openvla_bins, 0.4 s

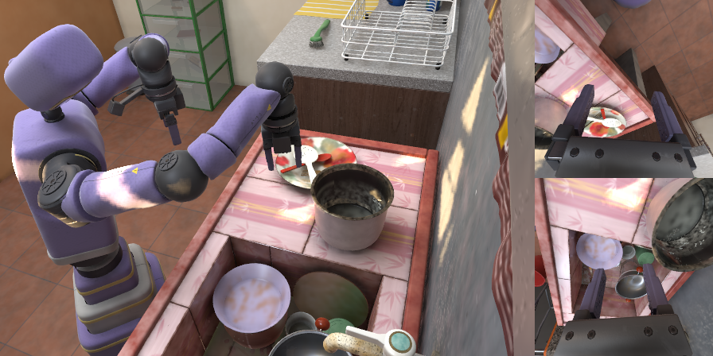R 34 -32 795, 12 75 65, 99 -11 -6, 44. L -213 -107 893, 7 74 67, -41 -59 70, 68. Camera 721, -8 -74 -67

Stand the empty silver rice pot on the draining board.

done
